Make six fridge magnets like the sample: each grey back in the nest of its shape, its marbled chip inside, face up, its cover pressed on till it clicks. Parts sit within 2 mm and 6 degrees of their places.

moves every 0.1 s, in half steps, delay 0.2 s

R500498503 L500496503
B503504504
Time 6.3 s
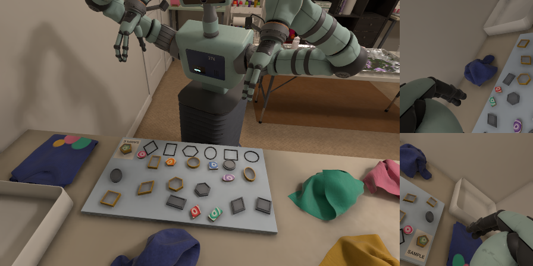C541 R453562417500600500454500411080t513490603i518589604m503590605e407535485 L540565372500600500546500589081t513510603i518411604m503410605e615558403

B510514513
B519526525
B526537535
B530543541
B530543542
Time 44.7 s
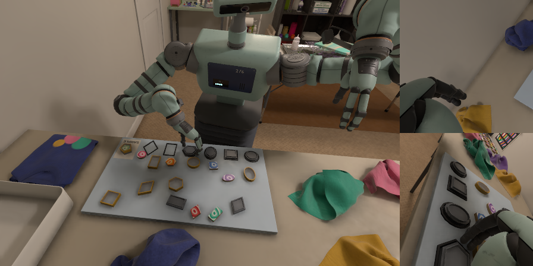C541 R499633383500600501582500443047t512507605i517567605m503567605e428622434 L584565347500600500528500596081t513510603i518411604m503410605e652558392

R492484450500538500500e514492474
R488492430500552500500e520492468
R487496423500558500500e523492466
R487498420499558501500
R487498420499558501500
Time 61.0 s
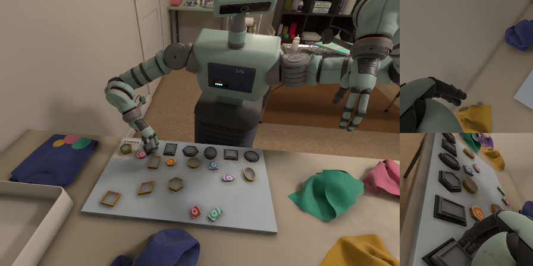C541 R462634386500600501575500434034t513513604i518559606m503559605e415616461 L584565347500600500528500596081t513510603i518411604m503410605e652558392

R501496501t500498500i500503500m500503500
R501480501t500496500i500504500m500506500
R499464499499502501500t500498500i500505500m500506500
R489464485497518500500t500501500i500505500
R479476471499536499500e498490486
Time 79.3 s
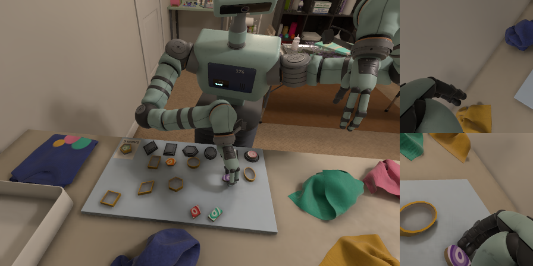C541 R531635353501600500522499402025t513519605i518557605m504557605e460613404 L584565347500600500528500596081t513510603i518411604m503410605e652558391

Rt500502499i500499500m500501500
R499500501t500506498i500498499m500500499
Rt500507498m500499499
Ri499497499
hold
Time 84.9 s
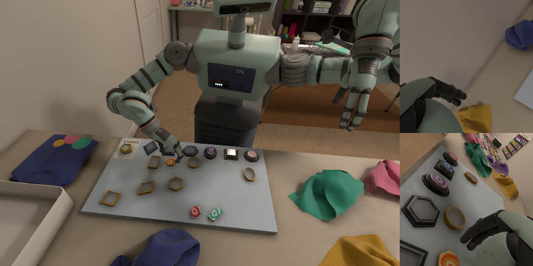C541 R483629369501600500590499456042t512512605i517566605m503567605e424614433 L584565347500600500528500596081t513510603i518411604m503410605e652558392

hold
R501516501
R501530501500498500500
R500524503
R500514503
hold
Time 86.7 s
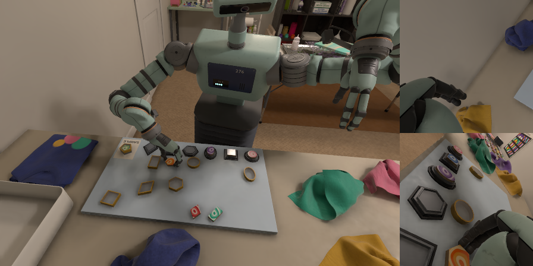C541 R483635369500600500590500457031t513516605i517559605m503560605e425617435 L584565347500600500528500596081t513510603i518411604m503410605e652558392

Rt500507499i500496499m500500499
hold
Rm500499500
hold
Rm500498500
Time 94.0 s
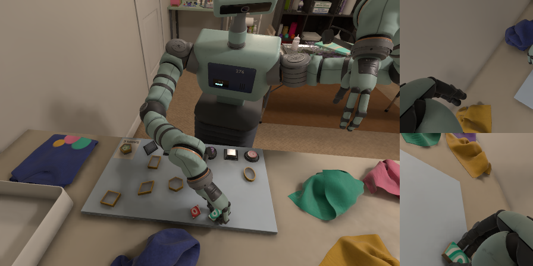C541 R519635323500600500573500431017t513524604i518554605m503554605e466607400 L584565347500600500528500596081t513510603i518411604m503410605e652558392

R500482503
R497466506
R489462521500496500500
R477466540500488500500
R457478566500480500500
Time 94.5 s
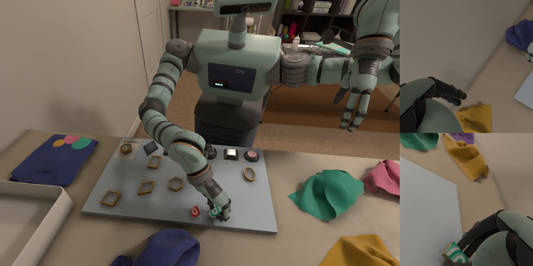C541 R519632323500600500573500431017t513524605i518554605m503554606e465606399 L584565347500600500528500596081t513510603i518411604m503410605e652558392

R445488588500474500500
R439496599501470501500
R437498600503468500500
R439498599503468500500e432522556
R439498599503470500500
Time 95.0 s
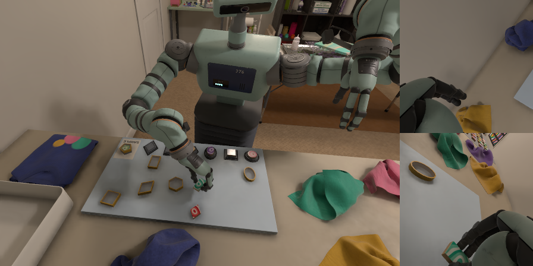C541 R506627344500600498586500449017t513524605i518554605m503554606e448610408 L584565347500600500528500596081t513510603i518411604m503410605e652558392

R439498599503470500500
R437498600503468500500
R437498600503468500500
R442500596503470500500e450500570
R454504574503476500500
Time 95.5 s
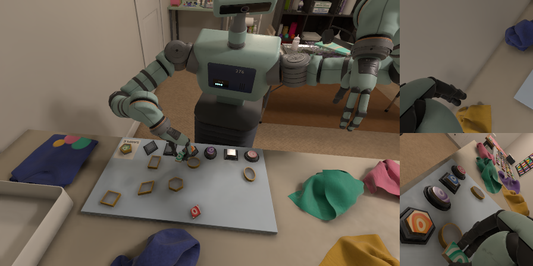C541 R489627371500600498597500475017t513524605i518554605m503554606e429614426 L584565347500600500528500596081t513510603i518411604m503410605e652558392

R471508548503484500500
R485506525m500497499
R495502510
hold
hold
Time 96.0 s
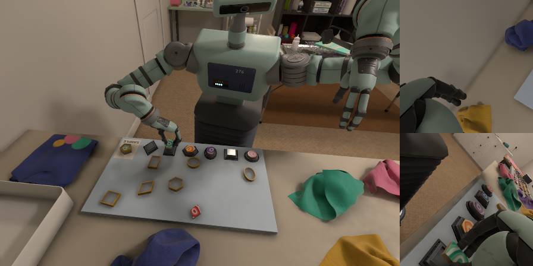C541 R481629385500600499600500490017t513524605i518554605m503554606e420614440 L584565347500600500528500596081t513510603i518411604m503410605e652558392

R499506501501494499500
R496514501501492499500
R497514503500494500500
R499510501
R499506501
R500502503
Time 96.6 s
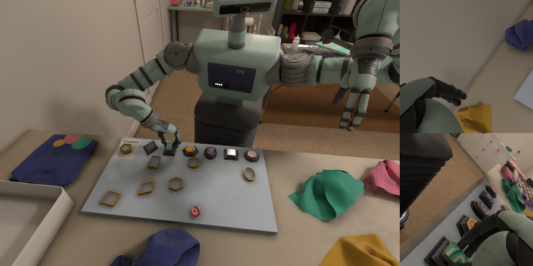C541 R480631386501600500600499495017t513524605i518554605m503554606e420615440 L584565347500600500528500596081t513510603i518411604m503410605e652558392

hold
hold
hold
Rt501504499i500498500
Rt500501500i500499500m500499500
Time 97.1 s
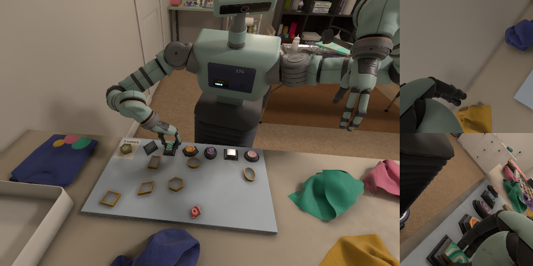C541 R480632385500600500600500495017t513524605i518554605m503553605e421616441 L584565347500600500528500596081t513510603i518411604m503410605e652558392

Rt500499500i500501500m500501500
Ri500501500m500502500
Rt500498500i500502500m500503500
R499496501t500498500i500503500m500504501
R500480503t500494500i500506500m500508501
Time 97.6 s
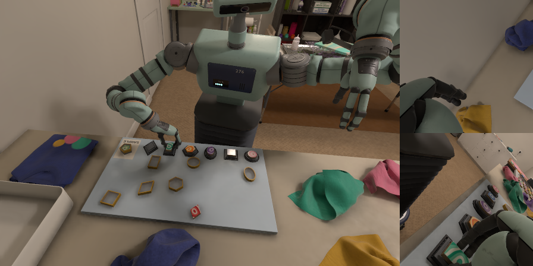C541 R480632385500600500600500495019t513523605i518555605m503553605e421616441 L584565347500600500528500596081t513510603i518411604m503410605e652558392

R501466499t500493499i500507500m500508500
R506470486500506500500
R514482468500514500500t500497500
R525492439500526500500
R535496417500536500500e544512441
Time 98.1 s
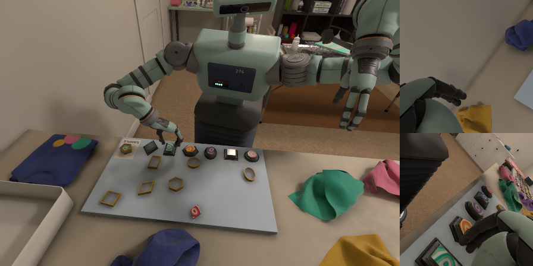C541 R481628384500600500600500493033t513516604i518562605m503562605e420612438 L584565347500600500528500596081t513510603i518411604m503410605e652558392

R540496407499538501500
R541496406497538500500
R540496407497540500500
R537498407497540500500
R538498406497540500500
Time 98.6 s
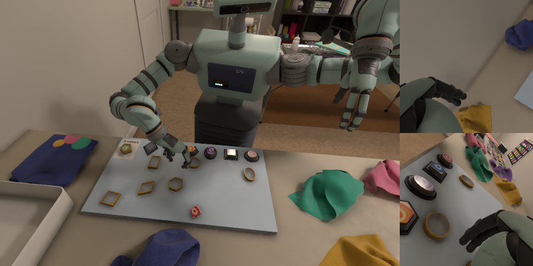C541 R491627359500600501592500460035t513515605i518563605m503563605e431612423 L584565347500600500528500596081t513510603i518411604m503410605e652558391

R540496407497540500500
R540498407497538500500
R537500410497538500500e574488454
R529506431496530501500
R519510456496520501500
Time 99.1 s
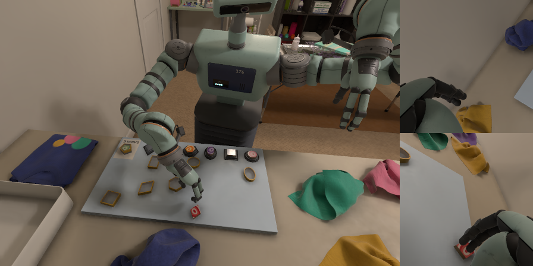C541 R500627335500600502574501432035t513515605i518563605m503563605e447608408 L584565347500600500528500596081t513510603i518411604m503410605e652558392

R509506481
hold
hold
R497496503
hold
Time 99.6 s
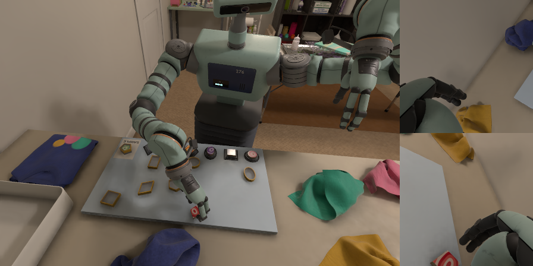C541 R505629324500600500562500421035t513515605i518563605m503563605e456607403 L584565347500600500528500596081t513510603i518411604m503410605e652558392

hold
R500514503
R498530504499502499500
R498526504
R499512501
R499504501
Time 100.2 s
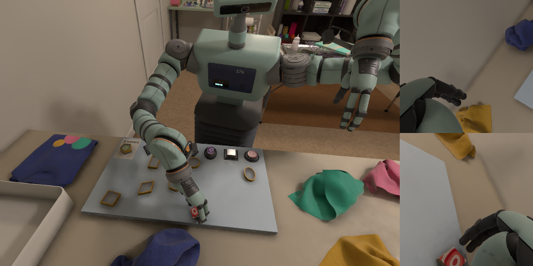C541 R505634324500600500561500421035t513515605i518563605m503563605e456609404 L584565347500600500528500596081t513510603i518411604m503410605e652558392

hold
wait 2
Rt500507499i500496500m500496500
hold
Ri500496500m500496500
R500498503t500504500i500496500m500496500
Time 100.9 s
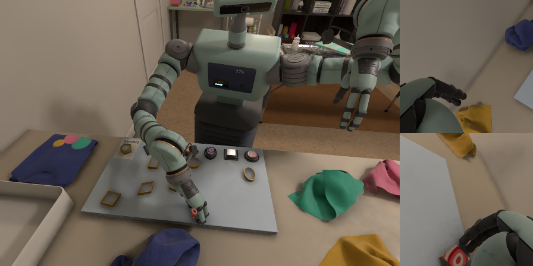C541 R505635324500600500561499421035t513515605i518562605m503563605e456610404 L584565347500600500528500596081t513510603i518411604m503410605e652558392

Rt500503500i500496500m500496500
Rt500503500i500496500m500496500
Rt500504500i500495500m500496500
Rt500499500i499500500m501500500
Rt500504499i500498499m500500499
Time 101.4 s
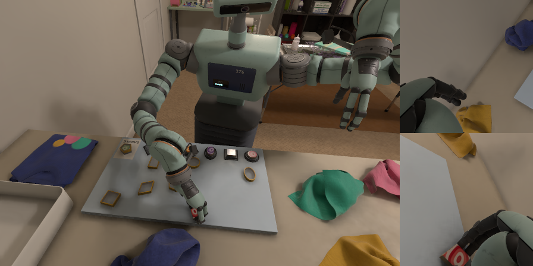C541 R505635324500600500561499421023t513521604i518556605m503556605e456610404 L584565347500600500528500596081t513510603i518411604m503410605e652558392

Rt500505499i500498499m500500499
Rt501506499i500497499m500498500
hold
hold
hold
R500488503
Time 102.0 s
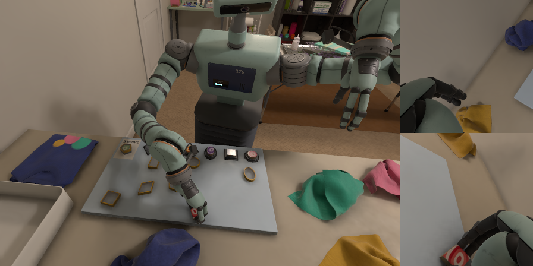C541 R505635324500600500561499421022t513521604i518556605m503556605e456610404 L584565347500600500528500596081t513510603i518411604m503410605e652558392

R500474503
R492464512500498500500
R480462529
R465470551500496500500
R445484577500492500500
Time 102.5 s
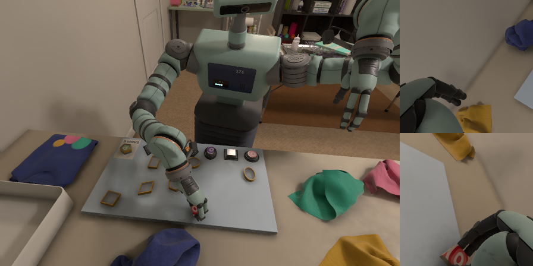C541 R505632324500600500561499421022t513521604i517556605m503556605e455608404 L584565347500600500528500596081t513510603i518411604m503410605e652558392

R435494595501492499500
R430496599503492500500
R432498600503490500500
R432498600503490500500
R432498600503490500500e434506588
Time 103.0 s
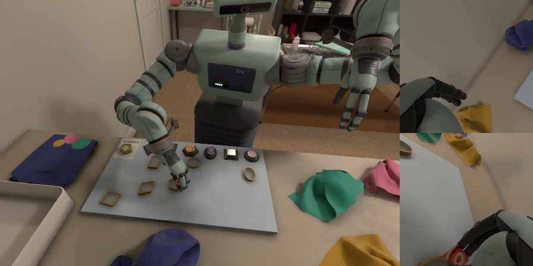C541 R492627342500600499565499424022t513521604i517556605m503556605e436612417 L584565347500600500528500596081t513510603i518411604m503410605e652558392

R430498599503492500500e442502594
R430500599503492500500e446496601
R432498600501490499500e451488607
R442502585503492500500e463490593
R459508562501494501500
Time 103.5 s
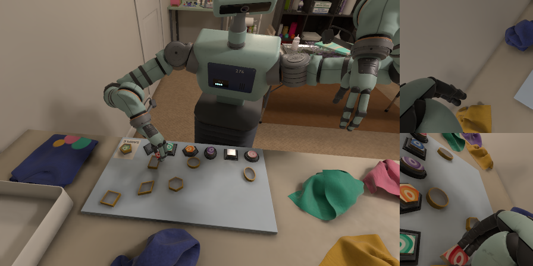C541 R472627372500600499572499431022t513521604i517556605m503556605e418612443 L584565347500600500528500596081t513510603i518411604m503410605e652558392

R476508536
hold
R498498504
hold
Rt499505499m500498499
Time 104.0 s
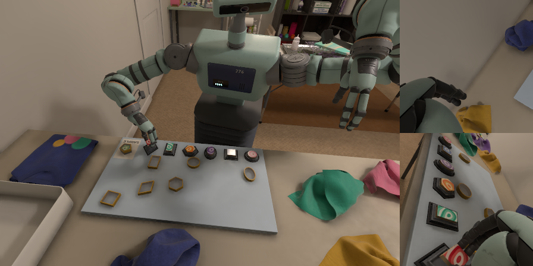C541 R462629386500600499575499434022t513521604i517556605m503556605e413611460 L584565347500600500528500596081t513510603i518411604m503410605e652558391

R500502503501498499500
R500510503
R497514503500498500500
R499514501
R500510503
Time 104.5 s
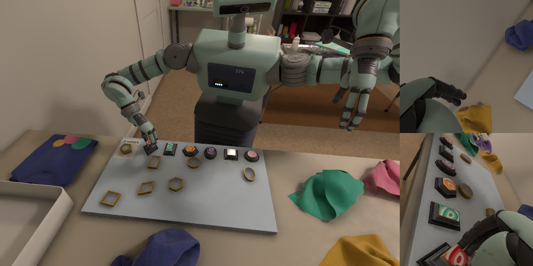C541 R462630386501600500576500435022t512521604i517556605m503556605e413612461 L584565347500600500528500596081t513510603i518411604m503410605e652558391

R500504503
hold
hold
R501498501t501504499i500498500
Rt500501500i500499500m500499500
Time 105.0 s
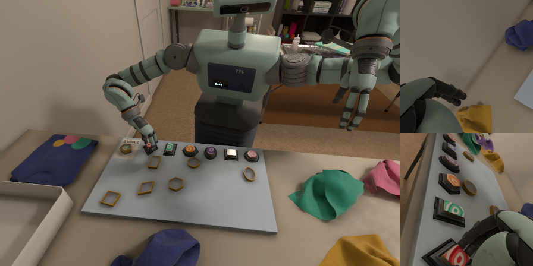C541 R462633386500600500576500435022t512521604i517556605m503556605e413613462 L584565347500600500528500596081t513510603i518411604m503410605e652558391

Rt500499500i500501500m500501500
Rt500499500i500501500m500502500
Rt500498500i500502500m500503500
R499494501t500497500i500503500m500503500
R499478501t500494500i500506500m500506500
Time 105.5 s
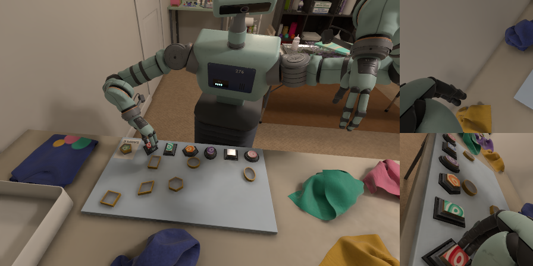C541 R462633386500600500576500435024t512520604i518557605m503557605e413613462 L584565347500600500528500596081t513510603i518411604m503410605e652558391

R503464500500498500500t500492500i500509500m500508500
R519470497500496500500m500507500
R537484488500494500500
R563492475500490500500e523514433
R587496464500486500500e535522411
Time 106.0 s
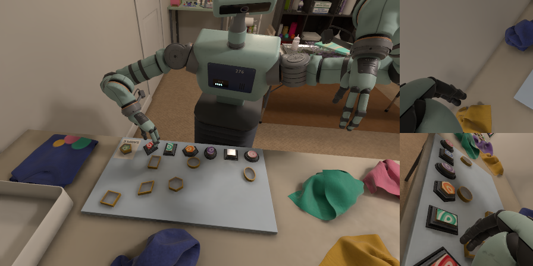C541 R464627385500600500577500437041t512512604i518566605m503566605e412610459 L584565347500600500528500596081t513510603i518411604m503410605e652558391

R598496462500482500500e544518406
R598496462499482499500e551516408
R598498462499484499500e558514412
R595502465499484499500e562514419
R573504474499488499500e554514443
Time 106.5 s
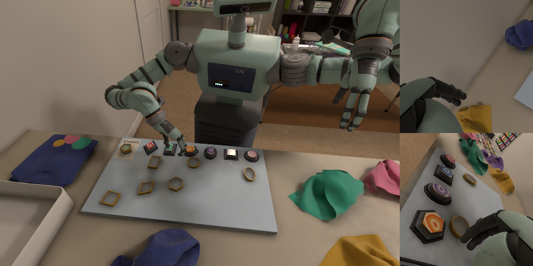C541 R488627375500600501586500449043t512511604i518567605m503567605e422613436 L584565347500600500528500596081t513510603i518411604m503410605e652558391

R547508484499492499500
R523506493
hold
hold
hold
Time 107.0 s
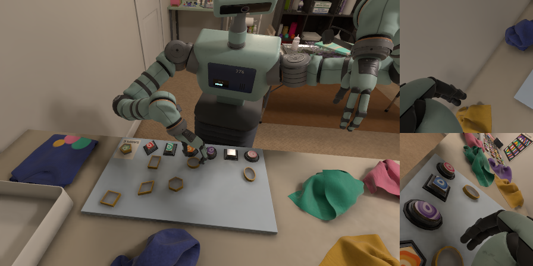C541 R503629369500600501590500456043t512511604i518567605m503567605e433616423 L584565347500600500528500596081t513510603i518411604m503410605e652558392

R499504501499502501500t501498500i500503500m500503500
R499510501499504501500t501495500i500506500m500506500
R500514503m500505500
R500518503t500496500
R500516503
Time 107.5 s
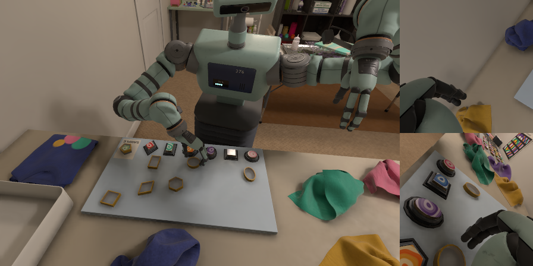C541 R503631369500600500589500454049t513509604i518570605m503571605e433617423 L584565347500600500528500596081t513510603i518411604m503410605e652558392

R499510501
hold
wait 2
Rt500506500i500495500m500495500
hold
Ri500495500m500495500
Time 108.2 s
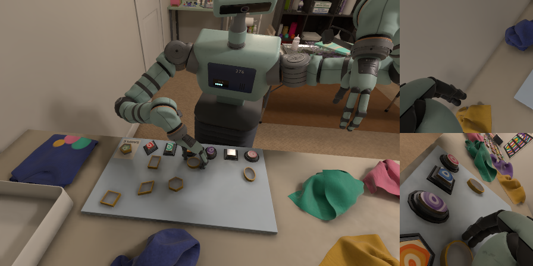C541 R503635369500600500589500454054t513506604i518573605m503572605e434619425 L584565347500600500528500596081t513510603i518411604m503410605e652558392

Rt500505500i500495500m500495500
Rt500504500i500495500m500495500
Rt500504500i500495500m500495500
Rt500501500i500499500m500499500
Rt500506499i500498499m500499499
